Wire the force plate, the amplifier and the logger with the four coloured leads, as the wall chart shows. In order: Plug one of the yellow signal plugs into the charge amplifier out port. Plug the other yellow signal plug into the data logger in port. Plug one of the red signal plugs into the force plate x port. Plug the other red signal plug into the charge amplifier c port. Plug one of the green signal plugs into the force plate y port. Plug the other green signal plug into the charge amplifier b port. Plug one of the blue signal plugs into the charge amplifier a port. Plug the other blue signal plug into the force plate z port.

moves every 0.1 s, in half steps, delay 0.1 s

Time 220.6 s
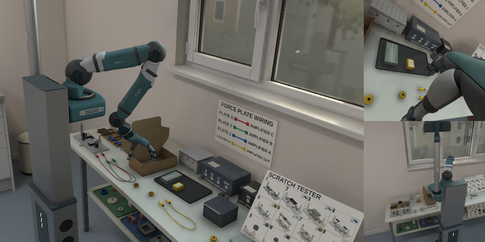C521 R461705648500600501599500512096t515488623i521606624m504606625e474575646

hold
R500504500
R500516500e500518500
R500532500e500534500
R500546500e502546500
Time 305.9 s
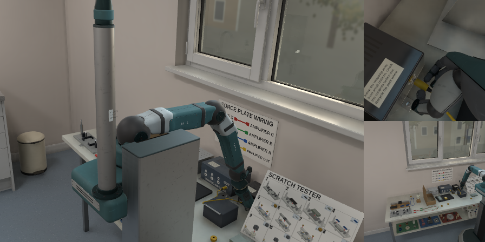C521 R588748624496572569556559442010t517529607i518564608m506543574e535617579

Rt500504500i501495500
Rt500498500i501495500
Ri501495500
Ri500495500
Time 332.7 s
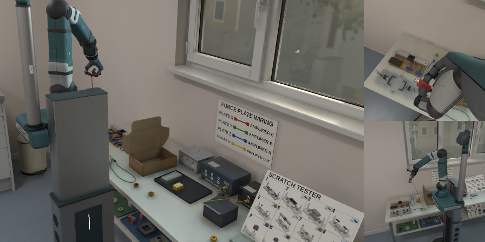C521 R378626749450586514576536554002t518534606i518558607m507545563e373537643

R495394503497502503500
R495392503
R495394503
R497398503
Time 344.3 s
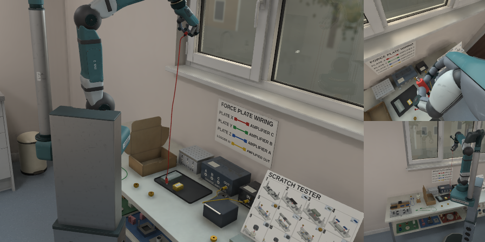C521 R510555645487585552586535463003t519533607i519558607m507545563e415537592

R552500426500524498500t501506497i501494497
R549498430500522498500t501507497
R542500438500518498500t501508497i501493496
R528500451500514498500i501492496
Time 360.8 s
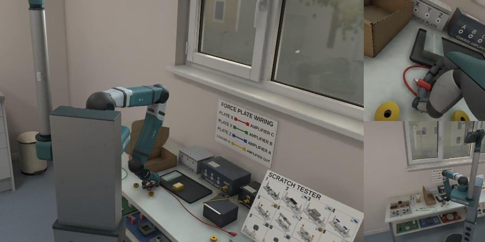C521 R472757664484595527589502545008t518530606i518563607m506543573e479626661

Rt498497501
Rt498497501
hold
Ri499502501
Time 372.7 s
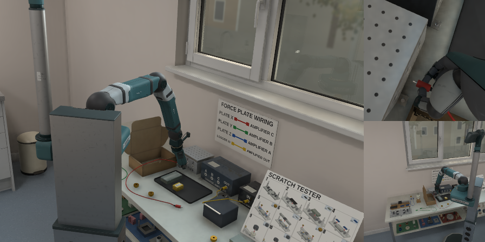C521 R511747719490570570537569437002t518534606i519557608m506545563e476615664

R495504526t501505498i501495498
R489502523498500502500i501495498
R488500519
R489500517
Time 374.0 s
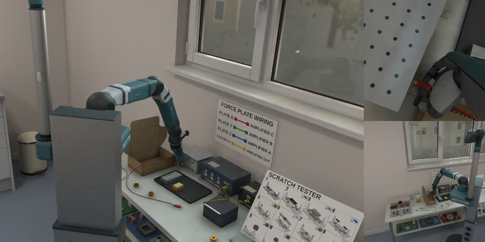C521 R508748726489570570535569436003t518534606i519557608m506545563e472618666

R505500503503500497500
R505502503505500497500
R505502503507500494500
R505502505509500494500
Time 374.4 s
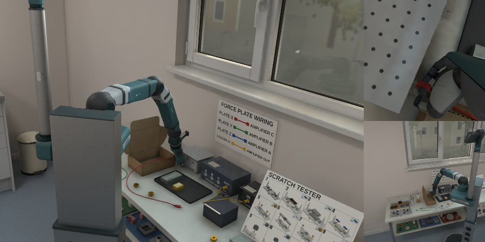C521 R509748727491568573537570439003t517534606i519557608m506545563e473618666

R505502505507500494500
R505500503505500497500t502506497i501493496
R503500503t502507497
Rt502508496i501492495
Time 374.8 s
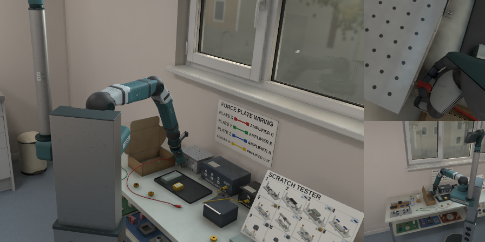C521 R509748727493565576539572442002t517534606i519557608m506545563e473618666

Rt502509496i502491495
Rt502512495i502489494
R503498505502500500500t503514493i503487492
R504498507
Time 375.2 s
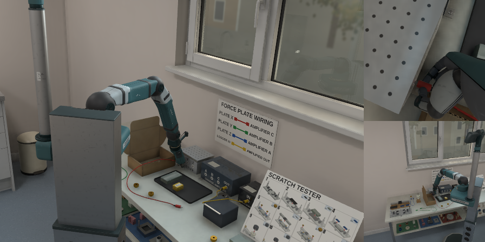C521 R510748728493565576539572442001t517535606i518557607m506545563e473618666

R506498509502500500500i503486492
R506498511
R509496512
R509496512
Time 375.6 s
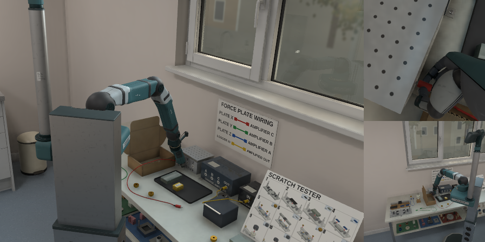C521 R510748728493564576539572442001t517535605i518557607m506545563e473619666

R511496512
R511498512
R509496512
R508496510502500500500
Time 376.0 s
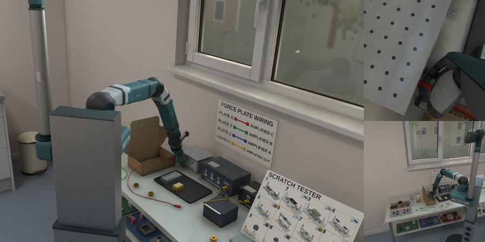C521 R511748729494565576539572442001t517535605i518557608m506545563e473620666

R510498510
hold
R508496509500500500500
R506498507
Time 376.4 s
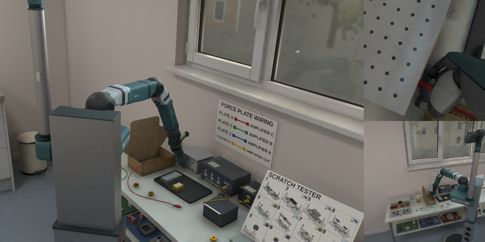C521 R511748729494564576538572442001t516535605i518557608m506545563e473620666

hold
hold
R503498505
R500498502
R500498500
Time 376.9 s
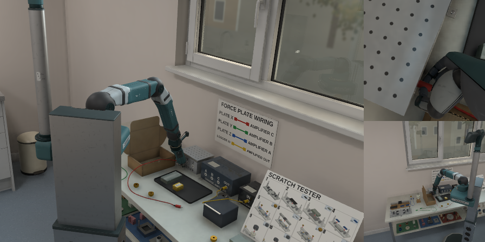C521 R511748729494564577538572442001t517535606i518557608m506545563e473619666

R498500500
R498500498
hold
hold
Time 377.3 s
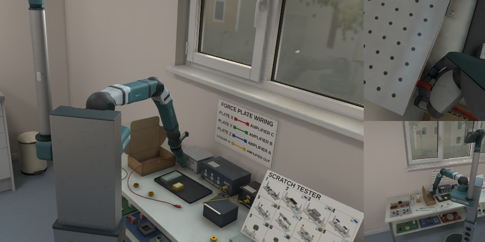C521 R510748729494564577538572443001t517535606i518557608m506545563e473619666

R502500502t501507497i501493496
R505500503t499500500i500499500
Rt500498500i500502500
Rt501496501i500504499
Rt501494500i499506499m500499503
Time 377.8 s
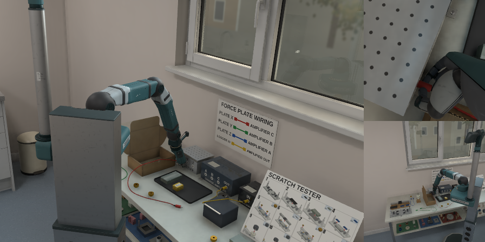C521 R511748729494564577539572443004t516533606i518559608m506545563e473619666

Rm500499507
Rt500499500m500498507
Rm500500506
R500498498t501500500i500501500m500500505
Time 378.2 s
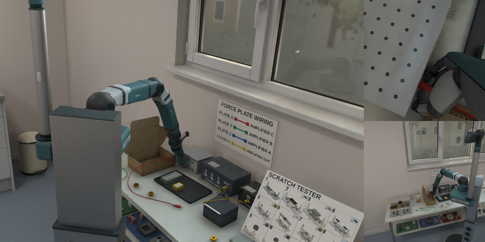C521 R511748729494564577539572443010t517528606i518565607m506543570e473620666

R502490491t500499500m500500502
R503482483500502500500m500500503
R504468479500504500500
R503454475
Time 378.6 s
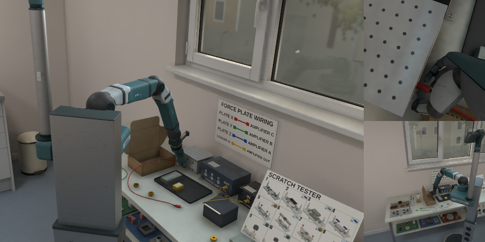C521 R511745726495564577538572442011t517528606i518565608m506543574e474614665

R503444467501498496500
R503442456501490494500
R506450433499482488500
R510462412499478484500
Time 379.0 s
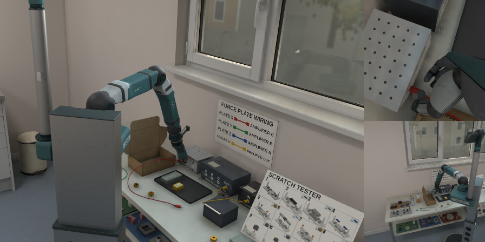C521 R512733718494564577544571444012t517528607i518566608m506543574e476599660

R512472401496476480500
R511476397495476478500
R511478397493476479500
R513480397491478479500
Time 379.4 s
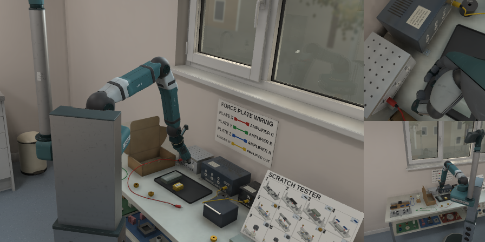C521 R514727696490567573563561452012t517528607i518566608m506543574e481590650

R513480397491480477500
R512480395489480478500
R511480397487482478500
R510480396487484478500
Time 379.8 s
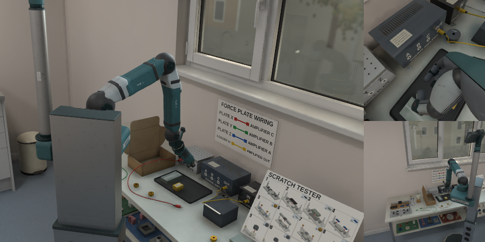C521 R517722673491574566579546460012t517528607i518566608m506543574e488584639

R510480396485484477500
R511480397483486477500
R510480404482488481500
R510482412482490483500
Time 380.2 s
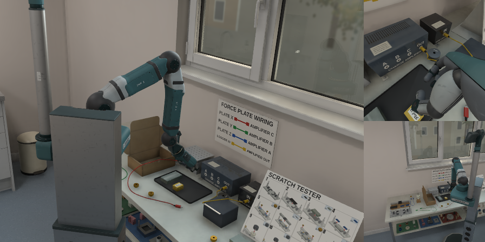C521 R520718650498583556590527465012t517528607i518566608m506543574e492580626

R507486429485492485500
R505490448488494490500
R504496469493498495500
hold
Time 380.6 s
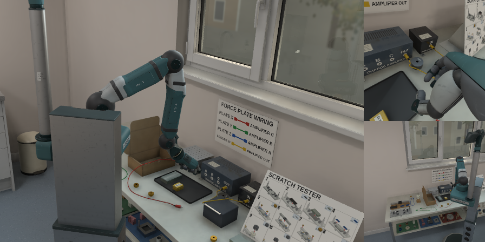C521 R521715636503588547594514468012t517528607i518566608m506543574e494578618

hold
hold
B500500503
B500500510
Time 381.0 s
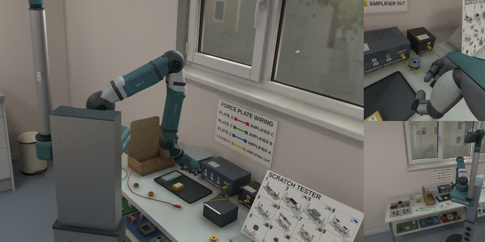C521 R521715635503588547594514468012t517528607i518566608m506543574e494578618

B500500521
R498498502 B500500533
B500500544
B500500552
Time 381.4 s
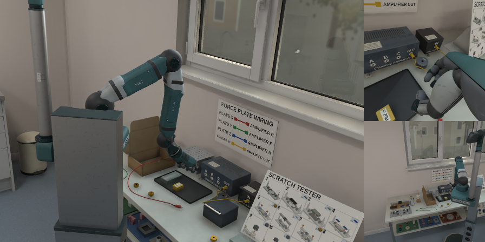C521 R515715645498588547596514477012t517528607i518566608m506543574e490578625

B500500560
B500500566
B500500572
R498500500 B500500576
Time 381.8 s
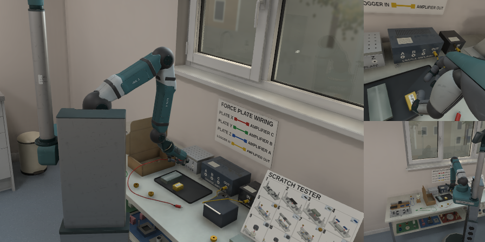C521 R501715662489588546599514497012t517528607i518566608m506543574e480578637

B500500577
B500500577
B500500576
B500500573
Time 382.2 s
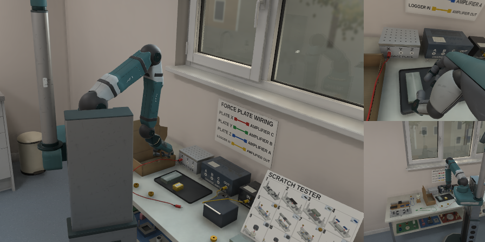C521 R480715678478588542597514520012t517528607i518566608m506543574e465578649

B500500568
B500500561
B500500555
B500500545
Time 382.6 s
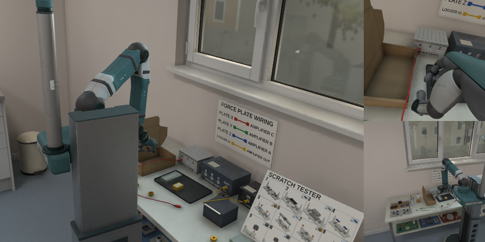C521 R460715687471588537591514538012t517528607i518566608m506543574e452578656

R500500502 B500500535
B500500525
R500500500 B500500514
R502500500 B498500504
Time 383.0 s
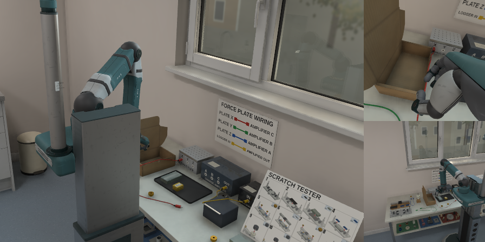C521 R451715690468588535588514546012t517528607i518566608m506543574e445578658

B490500500
B478500499
B466500499
B456500499
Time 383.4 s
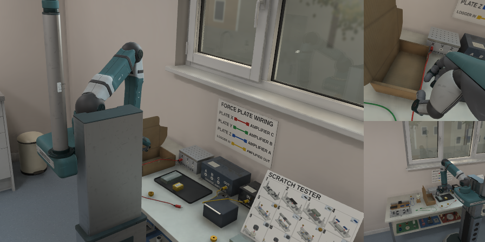C521 R457715683468588534588514545012t517528607i518566608m506543574e451578651

B448500500
B441500500
B437500500
B437500500
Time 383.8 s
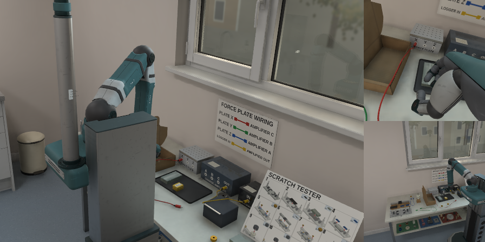C521 R473715664468588535588514545012t517528607i518566608m506543574e467578632

B438500500
B442500500
B448500500
B456500500
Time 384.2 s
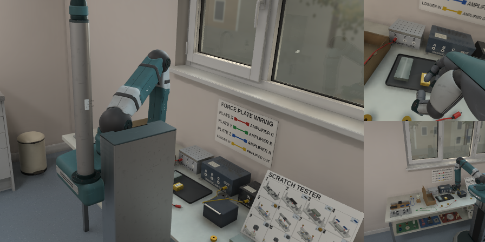C521 R489715643468588535588514545012t517528607i518566608m506543574e483578612

B466500500
B478500500
B490500500
hold
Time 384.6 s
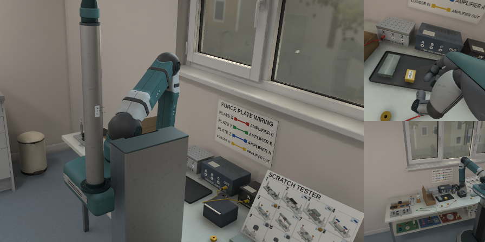C521 R496715635468588535588514545012t517528607i518566608m506543574e489578604

hold
hold
hold
hold
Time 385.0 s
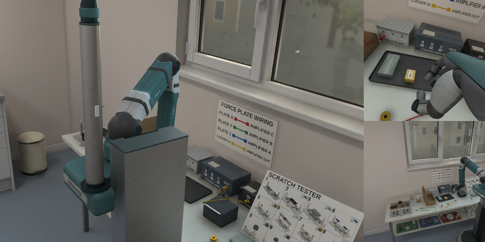C521 R495715635468588535588514545012t517528607i518566608m506543574e489578604

hold
R502502498499494496500
R507506494496488491500
R510510492495484485500
